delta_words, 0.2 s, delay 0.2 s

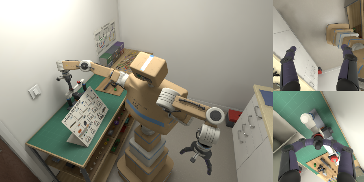R -601 947 1157, 0 100 0, -53 0 85, 18, tips 0 -19 130, 0 16 131. L 295 780 381, 0 100 0, -73 0 68, 126, tips 0 75 146, 0 -74 147. Base. Camera 1164, 1 65 76, 100 -1 0

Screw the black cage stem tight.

R near 1 ccw 1 open 10t500495500i500505500 L right 0 tipaway 0
